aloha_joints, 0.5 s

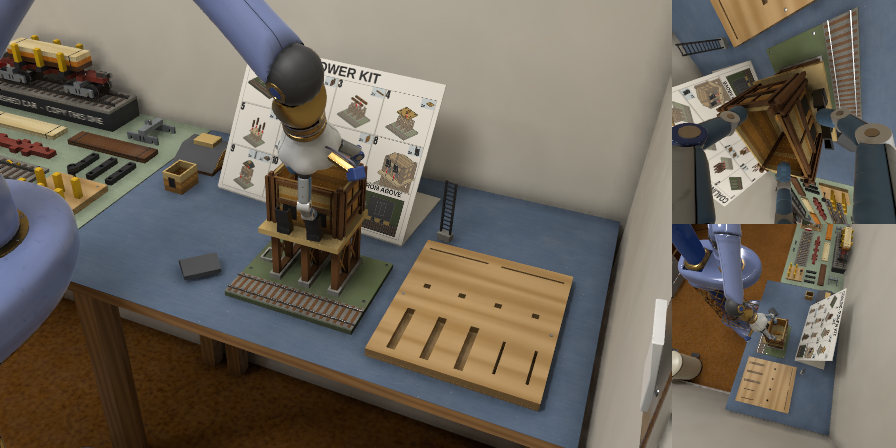R joints 35 35 -31 109 63 50 123, 399 -357 187, 45 9 -89, -60 76 -23, 87, tips 0 -54 147, 42 24 146, -45 26 147. Torso joints 573. Base. Camera -428 -750 733, 76 33 -56, 41 -91 1
[0.605, 0.616, -0.543, 1.897, 1.095, 0.877, 2.141, 0.61, 0.000, -0.054, 0.147, 0.042, 0.024, 0.146, -0.045, 0.026, 0.147, 0.573, 0.000, 0.000, 0.000]

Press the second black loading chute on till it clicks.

[0.612, 0.634, -0.536, 1.888, 1.100, 0.886, 2.141, 0.63, 0.000, -0.049, 0.147, 0.050, 0.029, 0.147, -0.045, 0.026, 0.147, 0.572, 0.000, 0.000, 0.000]
